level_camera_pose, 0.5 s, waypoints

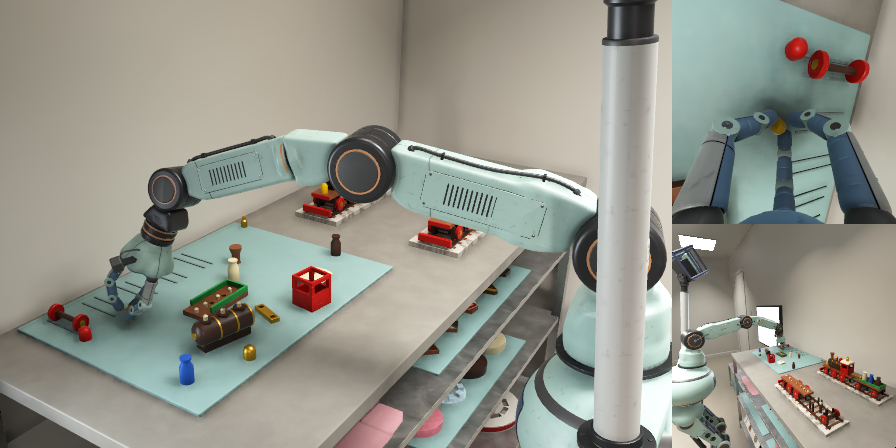R -372 647 1143, -42 91 -4, -53 -21 82, 16, tips 0 -17 146, 12 7 145, -15 9 147. Base. Camera 683, 0 39 92, 100 -1 0
R407662536458591496447479582016t500500500i500500500m500500500 B500500500

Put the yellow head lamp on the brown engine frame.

R422655544467594493440484579002t500502499m502497499
